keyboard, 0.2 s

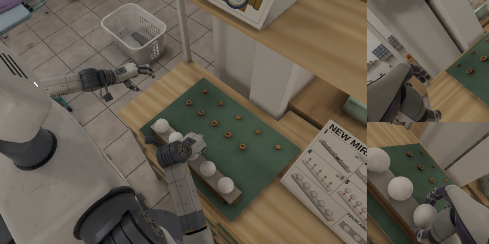R -79 944 441, 1 100 0, 51 0 86, 61, tips 15 8 124, 24 84 125, 6 84 125, -10 40 61, -22 40 54. L -264 886 740, 41 88 23, -77 47 -43, 71, tips 15 -4 124, 23 -90 125, 6 -90 125, -10 -40 66, -21 -39 60. Base. Camera 1022, -10 85 52, 99 12 0

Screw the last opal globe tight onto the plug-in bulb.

R> a1 q24 x1 little 0 -2 4
